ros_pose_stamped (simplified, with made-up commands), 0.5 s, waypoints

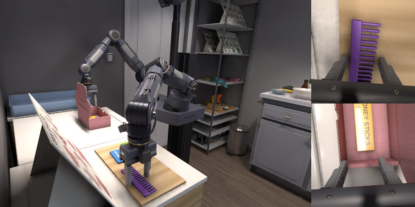R 483 -200 927, 3 34 -94, 100 -7 0, 60. L 598 494 872, 0 0 -100, -100 3 0, 59. Base. Camera 906 921 1271, -63 -73 -27, -77 64 5
right_pose: {position: {x: 0.4827, y: -0.1996, z: 0.9275}, orientation: {x: -0.719, y: -0.673, z: -0.128, w: 0.118}}
right_gripper: {position: 0.0598}
left_pose: {position: {x: 0.5976, y: 0.4938, z: 0.8724}, orientation: {x: 0.696, y: -0.718, z: 0.000, w: 0.002}}
left_gripper: {position: 0.0593}
base: {forward: 0.0000, left: 0.0000, turn_left: 0.000}

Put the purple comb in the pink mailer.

right_pose: {position: {x: 0.4828, y: -0.1992, z: 0.9240}, orientation: {x: -0.720, y: -0.672, z: -0.128, w: 0.117}}
left_pose: {position: {x: 0.5981, y: 0.4923, z: 0.8822}, orientation: {x: 0.697, y: -0.718, z: 0.000, w: 0.002}}
left_gripper: {position: 0.0423}
base: {forward: 0.0001, left: 0.0000, turn_left: 0.000}
